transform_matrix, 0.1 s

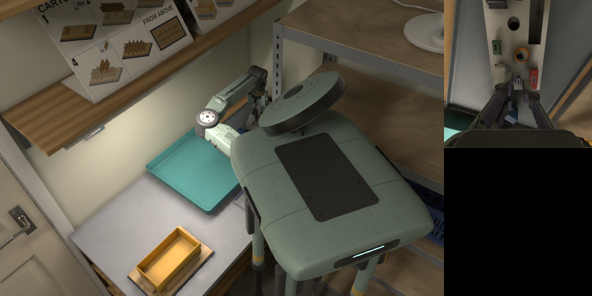R 741 -115 77, 0 0 -100, -61 -79 0, 16. Base. Camera -563 380 1300, 68 -15 -71, -30 -95 -9
matrix: 0.794 -0.608 0.004 0.741 -0.608 -0.794 0.000 -0.115 0.003 -0.002 -1.000 0.077; gripper: 0.016
base: 0.000 0.000 0.000

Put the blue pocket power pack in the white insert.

matrix: 0.880 -0.475 0.003 0.731 -0.475 -0.880 0.000 -0.099 0.003 -0.002 -1.000 0.085; gripper: 0.034
